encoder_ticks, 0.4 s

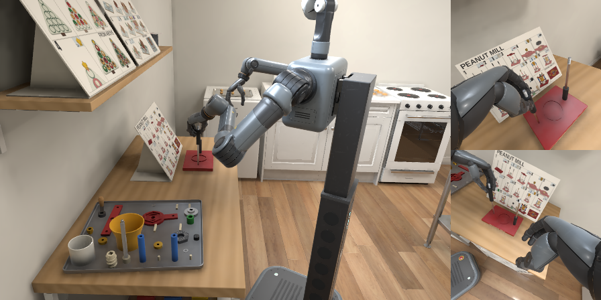R joints 24 72 -20 116 88 -73 13, 514 -255 273, -32 13 -94, 83 51 -21, 40, tips 17 18 124, 26 75 125, 6 75 124, -15 75 121. L joints 25 41 -50 119 9 -72 87, 555 57 202, 15 -34 -93, -97 -23 -7, 11, tips 18 -34 123, 25 -63 124, 6 -59 125, -13 -56 121. Torso joints 839. Base. Camera -257 1271 739, 44 -81 -40, -87 -49 3
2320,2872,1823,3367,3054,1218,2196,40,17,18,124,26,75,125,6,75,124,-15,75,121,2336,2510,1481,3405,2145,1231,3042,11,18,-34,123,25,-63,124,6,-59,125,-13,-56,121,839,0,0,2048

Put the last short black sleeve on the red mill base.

2320,2872,1823,3367,3055,1218,2196,40,17,18,124,26,75,125,6,74,124,-15,76,121,2293,2487,1439,3315,2069,1330,3069,0,20,-47,119,24,-54,122,6,-55,123,-14,-57,121,838,0,0,2048
